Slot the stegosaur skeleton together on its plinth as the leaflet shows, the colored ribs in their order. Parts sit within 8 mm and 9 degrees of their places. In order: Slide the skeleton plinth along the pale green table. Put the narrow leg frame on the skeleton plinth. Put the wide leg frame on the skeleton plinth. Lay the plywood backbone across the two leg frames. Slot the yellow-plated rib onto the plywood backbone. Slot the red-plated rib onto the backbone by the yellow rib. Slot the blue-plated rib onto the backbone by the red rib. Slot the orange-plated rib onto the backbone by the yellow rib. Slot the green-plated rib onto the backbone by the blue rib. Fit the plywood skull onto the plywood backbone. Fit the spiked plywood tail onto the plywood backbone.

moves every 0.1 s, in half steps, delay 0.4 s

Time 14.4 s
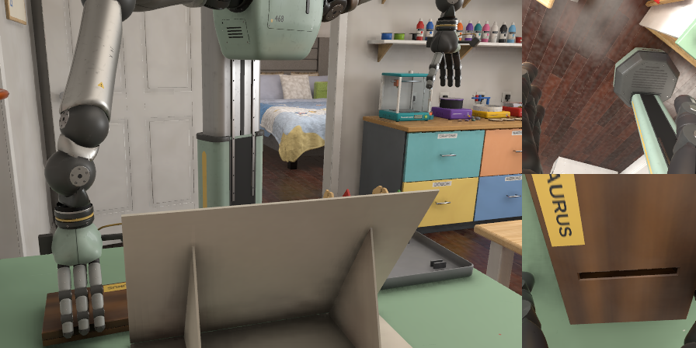C514 R424607427501600500537500407126t500418641i523591636m500590636r477590636e428475478 L634519597499600500431500427126t500576645i523426647m500426647r477426647e628432668

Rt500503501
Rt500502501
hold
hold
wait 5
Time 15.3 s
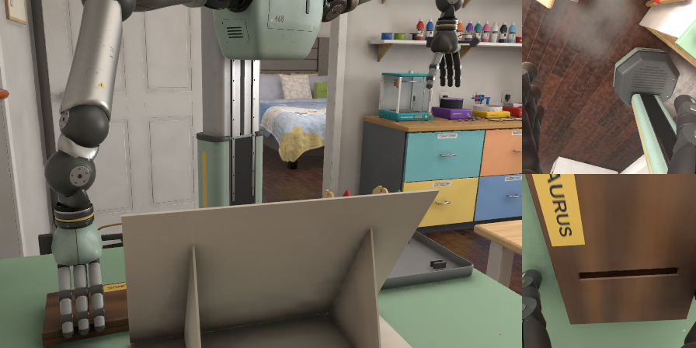C514 R424607427501600500537500407126t500423644i523591636m500590636r477590636e428475478 L634519597499600500431500427126t500576645i523426647m500426647r477426647e628432668

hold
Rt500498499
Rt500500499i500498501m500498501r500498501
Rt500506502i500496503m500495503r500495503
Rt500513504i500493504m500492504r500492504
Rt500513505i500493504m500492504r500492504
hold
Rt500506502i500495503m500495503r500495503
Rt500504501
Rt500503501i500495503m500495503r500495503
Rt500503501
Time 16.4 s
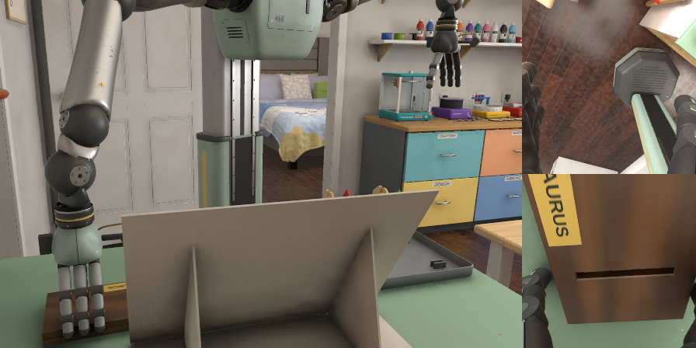C514 R425606427501600500537499407126t500433647i523587638m500586638r477586638e428475478 L634519597499600500431500427126t500576645i523426647m500426647r477426647e628432668

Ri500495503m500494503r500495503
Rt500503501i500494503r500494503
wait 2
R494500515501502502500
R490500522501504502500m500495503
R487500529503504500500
